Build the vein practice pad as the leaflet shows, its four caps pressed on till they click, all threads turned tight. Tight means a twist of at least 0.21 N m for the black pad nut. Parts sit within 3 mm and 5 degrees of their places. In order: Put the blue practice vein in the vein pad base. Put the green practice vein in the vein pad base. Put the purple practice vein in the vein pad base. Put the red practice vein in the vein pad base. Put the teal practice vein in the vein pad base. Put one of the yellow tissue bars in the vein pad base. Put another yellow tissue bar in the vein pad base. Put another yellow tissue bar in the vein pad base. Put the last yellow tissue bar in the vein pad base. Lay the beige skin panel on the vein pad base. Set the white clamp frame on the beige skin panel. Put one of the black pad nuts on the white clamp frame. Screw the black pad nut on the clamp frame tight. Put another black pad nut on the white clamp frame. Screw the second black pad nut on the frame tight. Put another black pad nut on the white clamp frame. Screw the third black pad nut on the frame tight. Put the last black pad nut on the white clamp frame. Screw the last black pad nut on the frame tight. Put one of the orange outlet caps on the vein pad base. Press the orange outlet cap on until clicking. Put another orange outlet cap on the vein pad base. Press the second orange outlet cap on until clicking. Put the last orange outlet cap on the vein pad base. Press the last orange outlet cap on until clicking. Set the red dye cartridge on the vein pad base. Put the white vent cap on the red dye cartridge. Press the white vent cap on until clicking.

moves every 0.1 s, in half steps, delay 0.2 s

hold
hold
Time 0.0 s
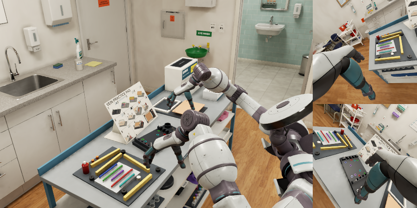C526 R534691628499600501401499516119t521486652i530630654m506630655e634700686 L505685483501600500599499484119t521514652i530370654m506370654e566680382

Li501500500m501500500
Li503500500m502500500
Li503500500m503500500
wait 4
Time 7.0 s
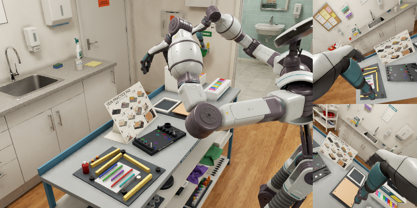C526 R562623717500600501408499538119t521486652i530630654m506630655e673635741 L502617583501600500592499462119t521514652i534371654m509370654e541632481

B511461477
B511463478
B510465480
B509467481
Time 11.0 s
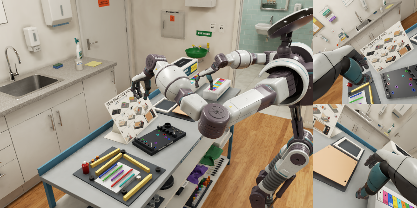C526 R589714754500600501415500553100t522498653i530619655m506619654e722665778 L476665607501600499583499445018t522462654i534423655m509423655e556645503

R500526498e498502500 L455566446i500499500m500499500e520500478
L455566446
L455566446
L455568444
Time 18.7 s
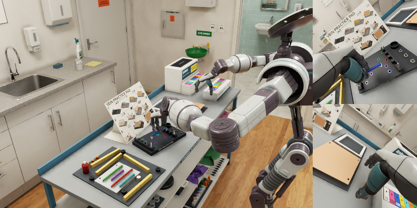C526 R589722753500600501415499553100t522498653i530619655m506619654e722668777 L502726616501600498571498429004t521454653i534430655m509430654e566657493

L504552502
L500530498
hold
hold
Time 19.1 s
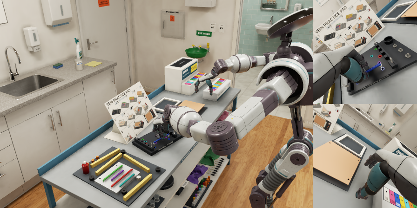C526 R589722753500600501415499553100t522498653i530619655m506619654e722668777 L504739618501600499569499428004t521454653i534430655m509430654e565662495

hold
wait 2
L502506496
L505512494500502500500
L504516496
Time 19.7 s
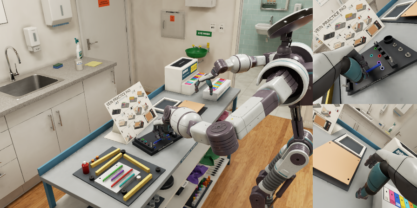C526 R589722753500600501415499553100t522498653i530619655m506619654e722668777 L504740618501600499569499428004t521454653i534430655m509430654e565662496

L500514500
L498510500
hold
hold
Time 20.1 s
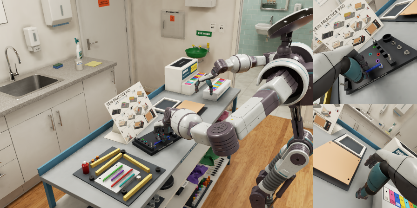C526 R589722753500600501415499553100t522498653i530619655m506619654e722668777 L504742617501600499569499427004t521454653i534430655m509430654e566663495

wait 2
L500504500
L500508500
L500510500
L500510500t500491497i499505498m500504498
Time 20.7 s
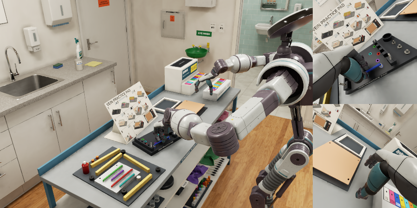C526 R589722753500600501415499553100t522498653i530619655m506619654e722668777 L504743617501600499569499427004t521454653i534430655m509430654e566663495

Lt500497499i500502499m500501499
Lt500501500i500499500m500499500
hold
Li500499500m500499500
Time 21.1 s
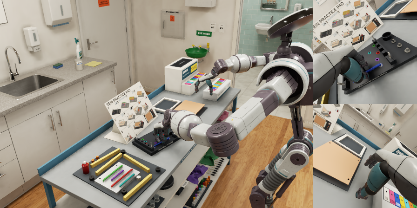C526 R589722753500600501415499553100t522498653i530619655m506619654e722668777 L504745617501600499569499427005t521455653i534430654m509429654e566664496

Lt500501500i500499500m500499500
Lt500502500i500497500m500498500
hold
L500498500i500499500
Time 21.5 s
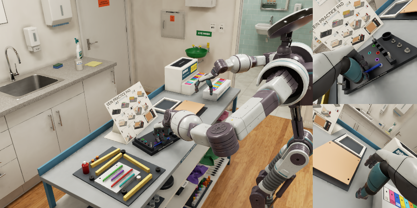C526 R589722753500600501415499553100t522498653i530619655m506619654e722668777 L504745617501600499569499427008t521456653i534428655m509428654e566664496

L502482500t500502500i500498500m500498500
L500462498m500498500
L497438494500498500500t500502500m500498500
L487426485500496500500
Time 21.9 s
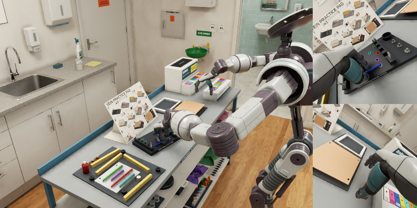C526 R589722753500600501415499553100t522498653i530619655m506619654e722668777 L504744617501600499569499427012t521458653i534426655m509426654e566664495

L469422467500494500500t501501500
L448430449500494500500
L430450430500494500500
L421470421500494500500
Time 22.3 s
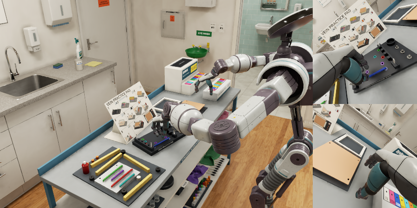C526 R589722753500600501415499553100t522498653i530619655m506619654e722668777 L502730614500600499570499429015t521460653i534424655m509424654e567658492

L417488414
L417496416500496500500e507478489
L417500416500494500500
L415498416500494500500
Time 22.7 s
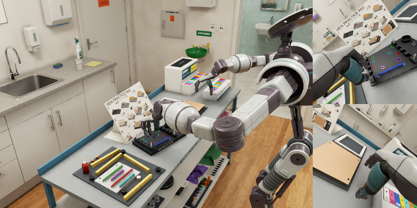C526 R589722753500600501415499553100t522498653i530619655m506619654e722668777 L487723599501600499573499431016t522460653i534424655m509424654e570653488

L417502414498494500500
L417502414500494502500
L417500416500494502500
L417502416500494502500
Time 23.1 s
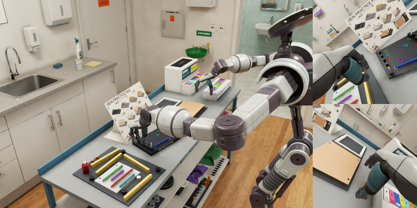C526 R589722753500600501415499553100t522498653i530619655m506619654e722668777 L470723582501600499575498434016t522460653i534424655m509424654e570651488

L417502416498494502500
L417506416498494502500
L421520419500494500500
L426536425500494500500e473524538
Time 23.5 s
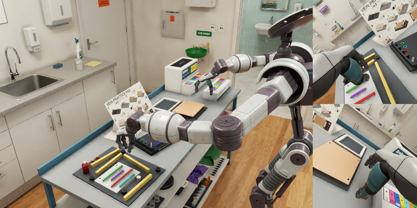C526 R589722753500600501415499553100t522498653i530619655m506619654e722668777 L453723565501600500578499437016t522460653i534424655m509424654e568653490

L443556443498494502500
L461564462498494502500
L483564482
L495550493
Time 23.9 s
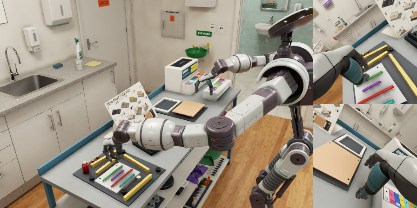C526 R589722753500600501415499553100t522498653i530619655m506619654e722668777 L438729550501600500580499440016t522460653i534424655m509424654e562658497

L500528500
L500512500
hold
hold
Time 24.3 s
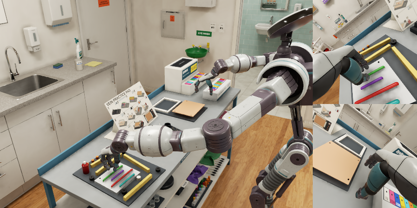C526 R589722753500600501415499553100t522498653i530619655m506619654e722668777 L436739548501600500581499441016t522460653i534424655m509424654e561663501

hold
hold
L502510500
L502518498
L502522498
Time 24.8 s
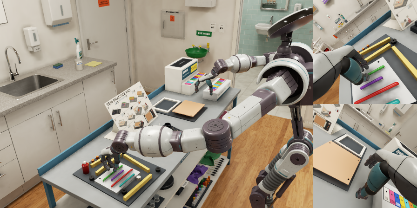C526 R589722753500600501415499553100t522498653i530619655m506619654e722668777 L436740548501600499581499441016t522460653i534424655m509424654e561663501

L500518500
L500516502
L500516502
hold
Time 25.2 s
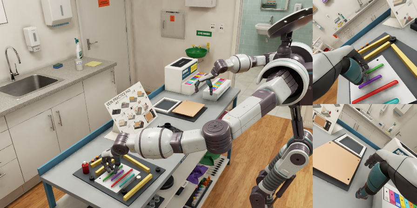C526 R589722753500600501415499553100t522498653i530619655m506619654e722668777 L436743548501600499581499441016t522460653i534424655m509424654e561664501

hold
hold
Lt500497500i500503500m500503500
Lt500495500i500505500m500505500
Li500505500m500505500
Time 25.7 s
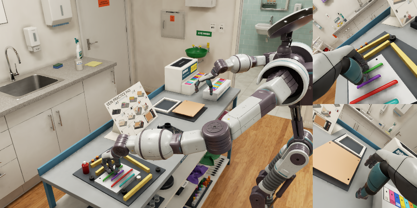C526 R589722753500600501415499553100t522498653i530619655m506619654e722668777 L436745548501600500581499441016t521460653i534424655m509424654e561665502

Lt500496500i500505500m500505500
Lt500496500i500505500m500505500
Lt500499500i500501500m500501500
L500502500t500494498i499502499m500502499
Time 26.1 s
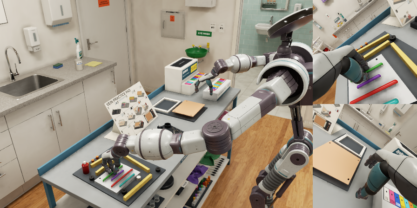C526 R589722753500600501415499553100t522498653i530619655m506619654e722668777 L436745548501600499581499441007t522456653i534429655m509429655e561665502

Lt501489496i498504498m499504497
Lt501486496i498506498m499505497
Lt501488496i499506498
Lt501487496i499507497m500506497
hold
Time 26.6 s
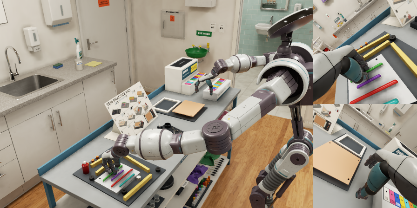C526 R589722753500600501415499553100t522498653i530619655m506619654e722668777 L436745548501600499581499441004t521455653i533430655m509430654e561665502

hold
L500484500
L500466500
L502442504
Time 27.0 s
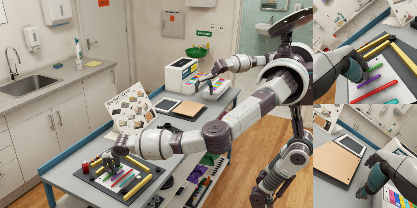C526 R589722753500600501415499553100t522498653i530619655m506619654e722668777 L436745548501600499581499441004t521455653i533431654m509430654e561665502

L507430513500502500500e504466482
L517420536500504500500
L531426559500504500500
L543446584500506500500
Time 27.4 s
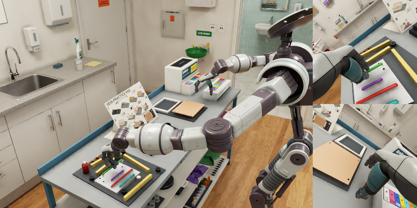C526 R589722753500600501415499553100t522498653i530619655m506619654e722668777 L437734549500600499581499441004t521455653i533431654m509430654e562661499

L550468595
L553488603500506498500
L555496603
L555500603500506498500e493500507
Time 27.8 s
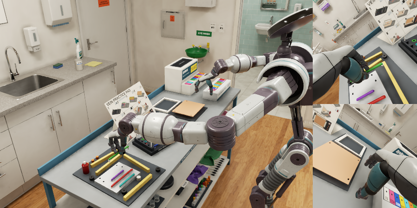C526 R589722753500600501415499553100t522498653i530619655m506619654e722668777 L446724566500600499579499438004t521455653i533431654m509430654e563656496

L555500603e491500511
L553498603502506500500
L555498605
L555502605500506498500
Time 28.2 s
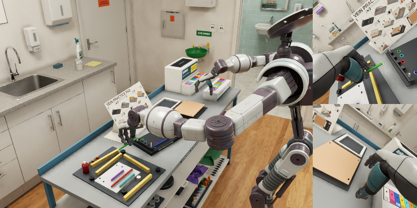C526 R589722753500600501415499553100t522498653i530619655m506619654e722668777 L457724587501600498577498436004t521455653i533431654m509430654e562656497

L555500605500506498500
L553498605
L553500603500504500500e479516536
L555502603500506500500e476516542
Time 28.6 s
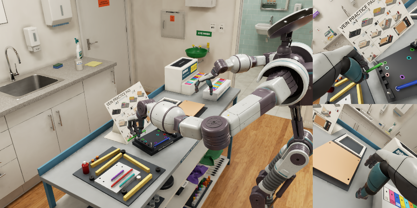C526 R589722753500600501415499553100t522498653i530619655m506619654e722668777 L468723608501600499574498433004t521455653i533431654m509430654e559660502

L555506601e476520546
L553520601502504498500e478530550
L548534595502506498500e479534552
L538552572
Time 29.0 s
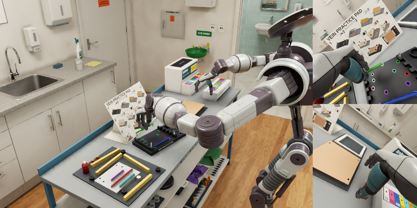C526 R589722753500600501415499553100t522498653i530619655m506619654e722668777 L479724629501600498572498431004t521455653i533431654m509430654e555663510

L526562546500504500500i499506499
L512562521500504500500
L505548508
L500526500
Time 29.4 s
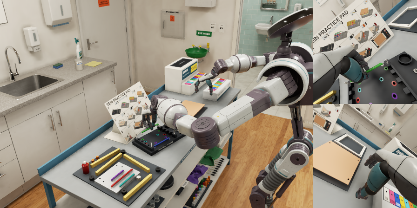C526 R589722753500600501415499553100t522498653i530619655m506619654e722668777 L486733641501600499570498429004t521455653i534430654m509430654e552670519

L500510500
L500502500
hold
hold
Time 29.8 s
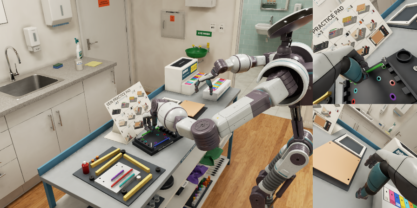C526 R589722753500600501415499553100t522498653i530619655m506619654e722668777 L486740642501600499569498428004t521455653i534431655m509430654e552673521

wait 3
L500502500499500494500
L500506500499498490500
L498508500499498492500
L500510500
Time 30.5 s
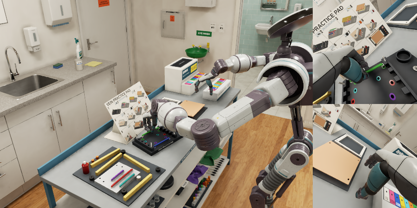C526 R589722753500600501415499553100t522498653i530619655m506619654e722668777 L486740642503600499569497428004t521455653i534431655m509430654e552673521

L500510500
L500508500
L500506500
hold
